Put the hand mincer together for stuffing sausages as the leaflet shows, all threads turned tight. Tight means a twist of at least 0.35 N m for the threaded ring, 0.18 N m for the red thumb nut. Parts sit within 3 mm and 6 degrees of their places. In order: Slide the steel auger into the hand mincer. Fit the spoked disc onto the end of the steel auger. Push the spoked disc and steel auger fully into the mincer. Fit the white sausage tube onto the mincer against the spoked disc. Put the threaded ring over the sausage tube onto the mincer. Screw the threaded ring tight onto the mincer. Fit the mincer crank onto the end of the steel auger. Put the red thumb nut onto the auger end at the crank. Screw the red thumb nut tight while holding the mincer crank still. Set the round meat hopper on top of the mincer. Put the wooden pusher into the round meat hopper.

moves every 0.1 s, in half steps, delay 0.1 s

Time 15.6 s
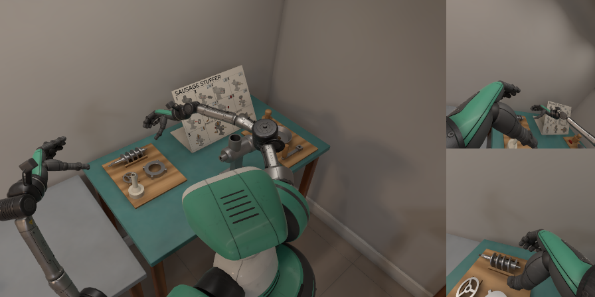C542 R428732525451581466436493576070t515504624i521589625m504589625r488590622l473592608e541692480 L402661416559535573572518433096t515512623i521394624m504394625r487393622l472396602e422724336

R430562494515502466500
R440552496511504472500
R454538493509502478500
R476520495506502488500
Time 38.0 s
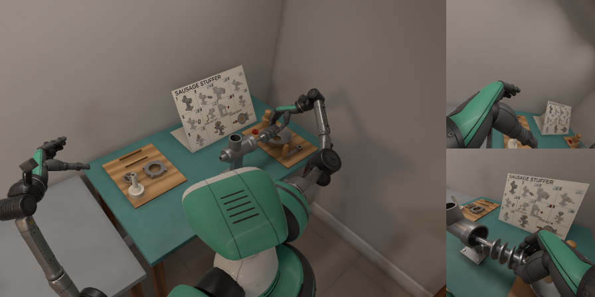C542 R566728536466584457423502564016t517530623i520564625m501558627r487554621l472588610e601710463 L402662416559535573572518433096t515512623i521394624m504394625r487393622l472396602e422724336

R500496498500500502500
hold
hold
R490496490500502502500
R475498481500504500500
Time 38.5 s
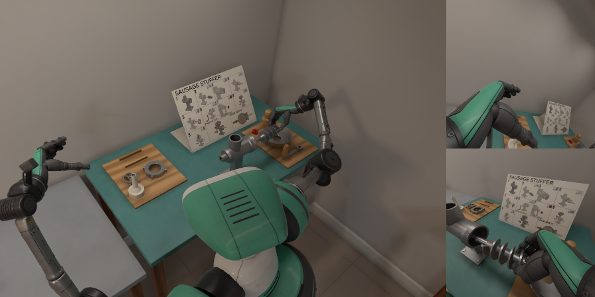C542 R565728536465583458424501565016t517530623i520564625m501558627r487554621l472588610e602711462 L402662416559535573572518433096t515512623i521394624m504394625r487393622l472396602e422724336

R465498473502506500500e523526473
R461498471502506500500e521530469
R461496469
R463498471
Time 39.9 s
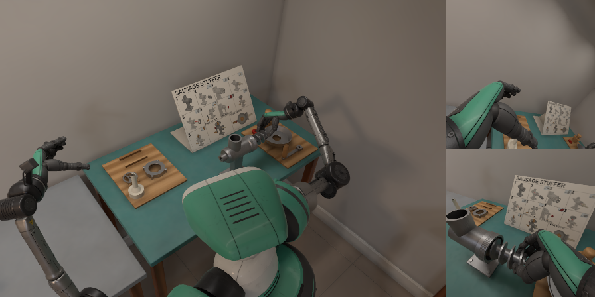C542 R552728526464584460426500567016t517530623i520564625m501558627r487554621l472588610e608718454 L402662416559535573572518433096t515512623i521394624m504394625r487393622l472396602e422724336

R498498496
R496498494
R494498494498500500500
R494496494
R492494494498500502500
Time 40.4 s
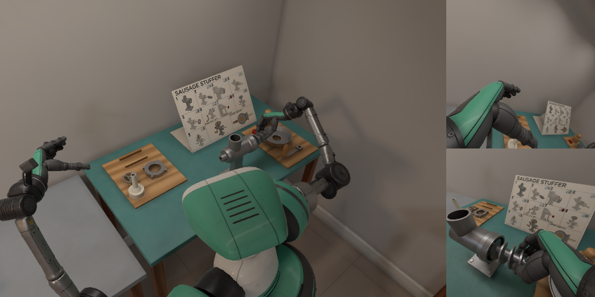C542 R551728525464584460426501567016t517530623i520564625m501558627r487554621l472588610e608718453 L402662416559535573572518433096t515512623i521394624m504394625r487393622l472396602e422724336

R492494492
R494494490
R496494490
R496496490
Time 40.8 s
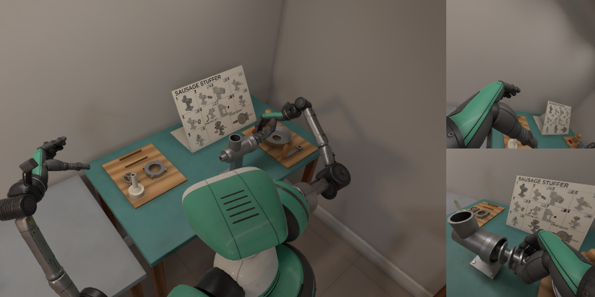C542 R550728523464584460426500567016t517530623i520564625m501558627r487554621l472588610e609718452 L402662416559535573572518433096t515512623i521394624m504394625r487393622l472396602e422724336

R494498490
R492500492
R492500492
R492498494
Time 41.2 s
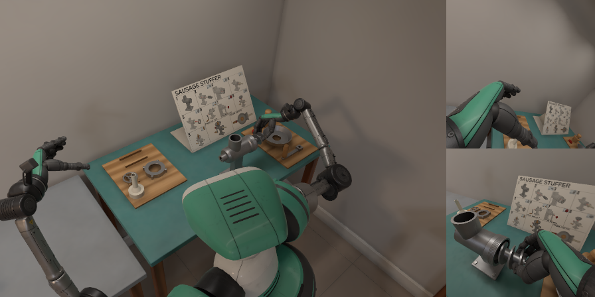C542 R548728521464584460426500567016t517530623i520564625m501558627r487554621l472588610e609719451 L402661416559535573572518433096t515512623i521394624m504394625r487393622l472396602e422724336

R492496494
R492496496
R494496496
hold
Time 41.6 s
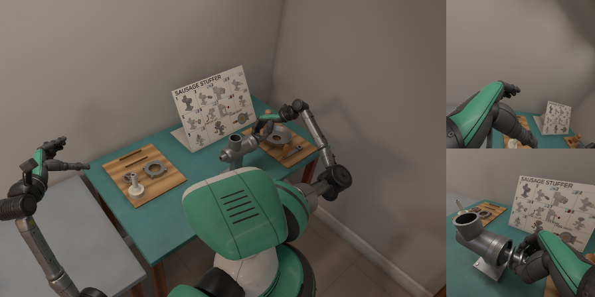C542 R546728521464584459426501567016t517530623i520564625m501558627r487554621l472588610e609719451 L402662416559535573572518433096t515512623i521394624m504394625r487393622l472396602e422724336

hold
Rt493531486i500481493
hold
hold
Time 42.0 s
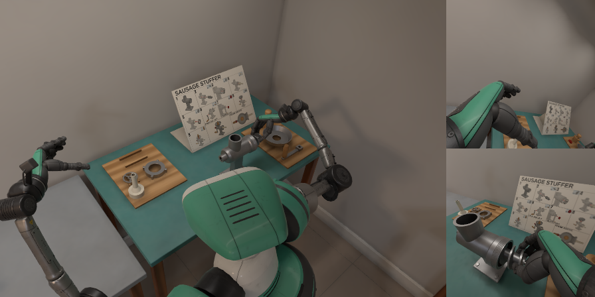C542 R546728520464584460426501567016t516530623i521563625m501558627r487554621l472588610e610719451 L402662416559535573572518433096t515512623i521394624m504394625r487393622l472396602e422724336

hold
hold
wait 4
R502498496
hold
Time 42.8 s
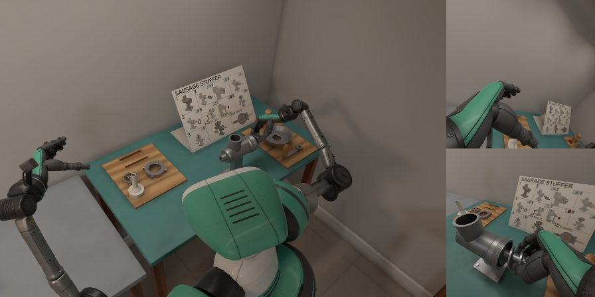C542 R546728520463584460426500568016t516530623i522563625m501559627r487554621l472588610e610719451 L402662416559535573572518433096t515512623i521394624m504394625r487393622l472396602e422724336

Rm504475485
R500496498
Rm504477486
R500496496
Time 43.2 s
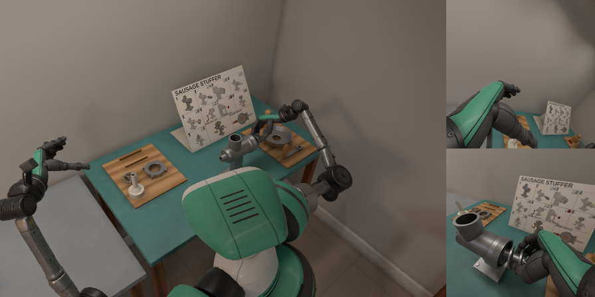C542 R546728520463584460426500568016t516530623i522563625m502559627r487554621l472588610e610719451 L402662416559535573572518433096t515512623i521394624m504394625r487393622l472396602e422724336

R498496494498498500500
R496498492494500496500m503476485
R494498492488500490500e490494514
R494498494482498487500m503477486
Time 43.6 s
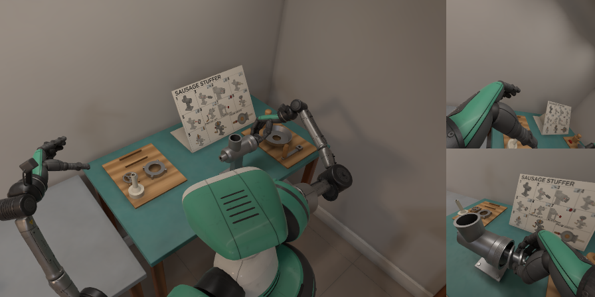C542 R545729519467584456427506568016t516530623i523563625m503559627r487554621l472588610e609718452 L402662416559535573572518433096t515512623i521394624m504394625r487393622l472396602e422724336

R494496496475498483500
R494496496473498481500
R492496496473498481500
R492498496473498483500
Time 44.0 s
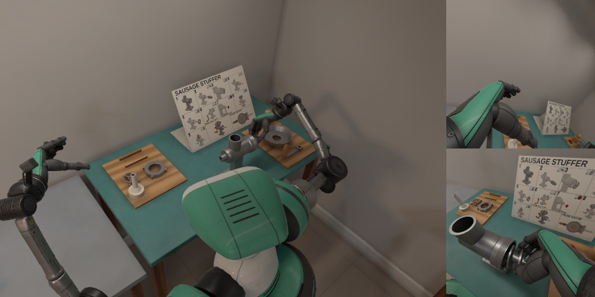C542 R544729518478578442429529565016t516530623i523564625m503559627r487554621l472588610e604712459 L402662417559535573572518433096t515512623i521394624m504394625r487393622l472396602e422724336

R494498496474498485500
R496498496478498489500
R498500496482498493500
hold
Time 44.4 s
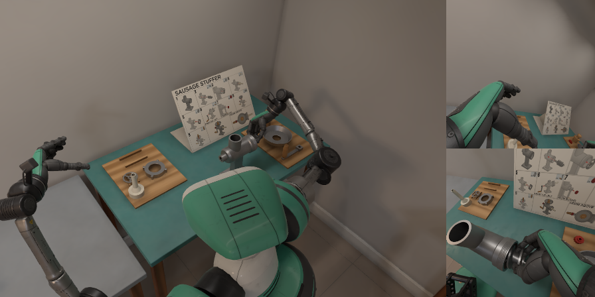C542 R543729518486570430433546558016t516530623i523564625m503559627r487554621l472588610e600708464 L402662417559535573572518433096t515512623i521394624m504394625r487393622l472396602e422724336

R500496498
hold
R500496496498498502500
hold
hold
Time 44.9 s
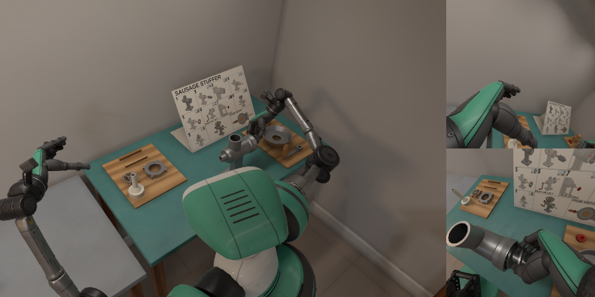C542 R543729518486569429433547558016t516530623i523564625m503559627r487554621l472588610e599708464 L402662417559535573572518433096t515512623i521394624m504394625r487393622l472396602e422724336

Rt495531487
R502494498
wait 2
R500498496500500500500t497524491i498485495m502484492
Rt498508498i499495499m501494498
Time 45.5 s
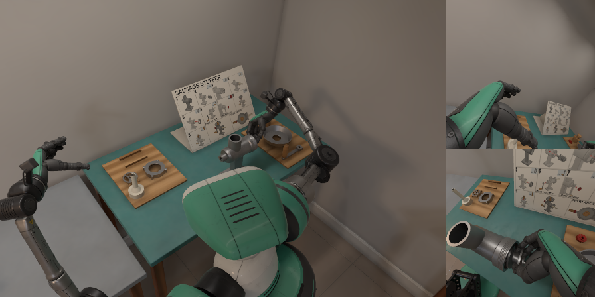C542 R543729518487569429433547558016t517530623i523564625m503559627r487554621l472588610e599708464 L402662417559535573572518433096t515512623i521394624m504394625r487393622l472396602e422724336

R502496498t500499500i500501500m500501500r500501500
Rt500499500i500501500r500502500l500501500
Rt499498500i500501500m500502500r500503500l500502499
Rt500498500i500501500m500502500r500503500l500503499
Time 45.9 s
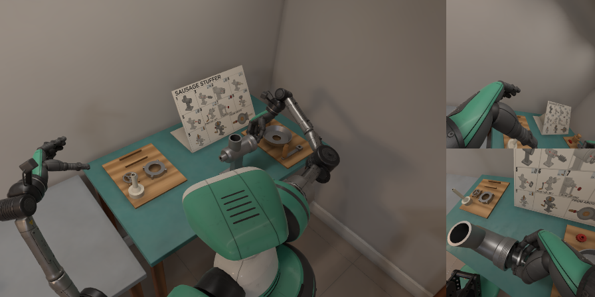C542 R543729517487569429433547558021t517528623i523566626m503561627r488556621l472588610e599708464 L402662416559535573572518433096t515512623i521394624m504394625r487393622l472396602e422724336

Rt499494500i500505500m500507499r500507500l501504499
Rt499489500i499512499m501514498r500513500l500509497
Rt499485501i499519499m501519497r499517500l500512495
Rt499487501i498519499m502518497r500519500
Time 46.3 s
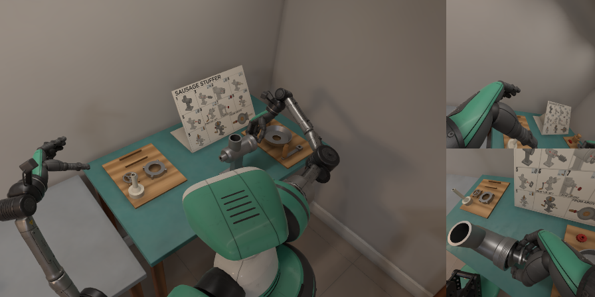C542 R543729517487569429433547558043t516518624i523577625m503574625r487569621l472596607e599708464 L402662416559535573572518433096t515512623i521394624m504394625r487393622l472396602e422724336

Rt499494500i497516498m502518497r500509500
R498500500t500498500i498513499m501505500r500508500l500504498
Ri499509499m500498502r500504500l500502499
Ri501495501m499494502l501500500
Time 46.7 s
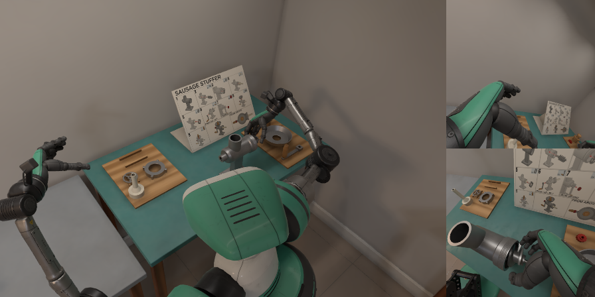C542 R543729518487569429433547558064t515511624i520594624m505587624r487582622l472603603e599708465 L402662416559535573572518433096t515512623i521394624m504394625r487393622l472396602e422724336

Ri501490501l500498501
R500498500i501490501m500498500l500497502
Ri501493501l500497502
R500498500i501495501l500497502
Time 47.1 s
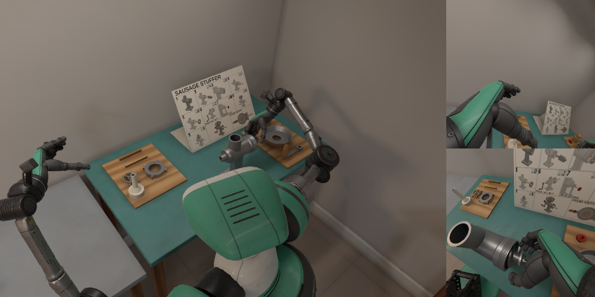C542 R543729518487569429433547558058t515511624i520585625m504583625r487583621l472600605e599708465 L402662416559535573572518433096t515512623i521394624m504394625r487393622l472396602e422724336

R500494502l500497502
R494480508i501495500l500497502
R489466518l500497501
R485458524500498500500i501495500l500496502
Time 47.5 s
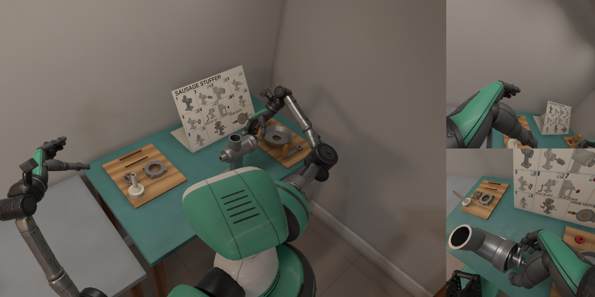C542 R541725520487569429433547558056t515511624i521581625m504583625r487583621l472594607e596706467 L402661416559535573572518433096t515512623i521394624m504394625r487393622l472396602e422724336

R485460522i500499500l500497501
R490474514i499502500l500498501
Rl500497501
Rl500497501
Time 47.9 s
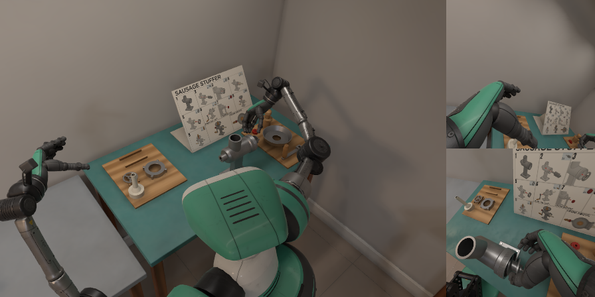C542 R539720523487569428433547557056t515511624i521581625m504583625r487583621l472590609e591703470 L402662416559535573572518433096t515512623i521394624m504394625r487393622l472396602e422724336

Ri500501500l500498500
Rl500497500
hold
R500500502l500498500
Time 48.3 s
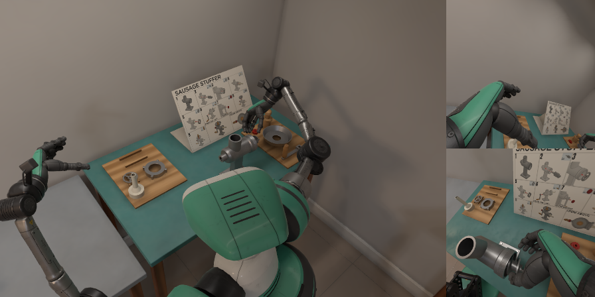C542 R539720523487569428433547557056t515511624i521582625m504583625r487583621l472586609e591703470 L402662416559535573572518433096t515512623i521394624m504394625r487393622l472396602e422724336

hold
R500500502l500499500
hold
hold
hold
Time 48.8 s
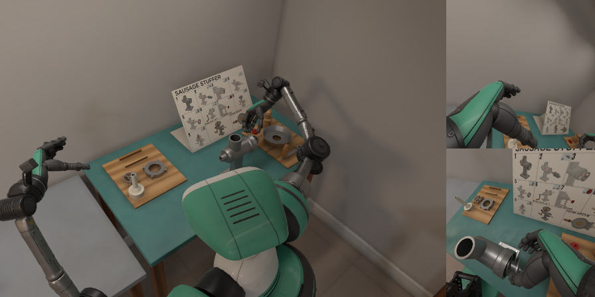C542 R539720524487569428433547557056t515511624i521582625m504583625r487583621l472585609e591703471 L402661416559535573572518433096t515512623i521394624m504394625r487393622l472396602e422724336

Ri500502500m500499500
Rt500494501i499507501m500489497r500494499l500499500
Rt500486501i497515501m500474482r501474488l502482499
Rt500480499i495518499m501467464r502462469l506460485
Rt500483498i496515497m502474460r502466455l506458463
Rm502488472r502484459l504475457
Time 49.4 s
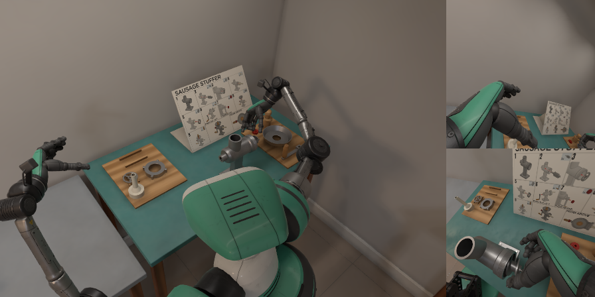C542 R539720524487569428433547557066t515494625i517600626m505551597r488549599l476553602e591703471 L402661416559535573572518433096t515512623i521394624m504394625r487393622l472396602e422724336

Rm501496488l500495469
Rm500499493l500500488
Rl501500498
Rr500500499l501500498
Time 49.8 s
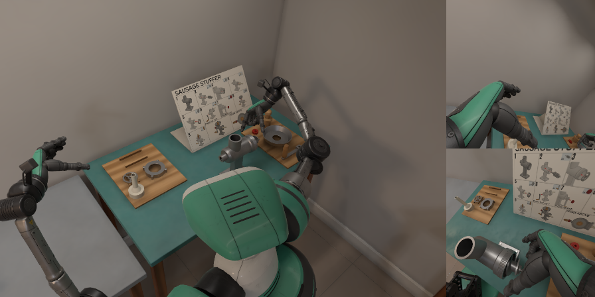C542 R539720524487569428433547557071t515488623i516604624m506544576r490540567l478539563e591703471 L402662416559535573572518433096t515512623i521394624m504394625r487393622l472396602e422724336

Rt500505501i500499500l500500496
R492492498502498506500t500509501i499493501
R478482497504492514500t499509501i499490501
R466472493507488524500t500507500i500498499
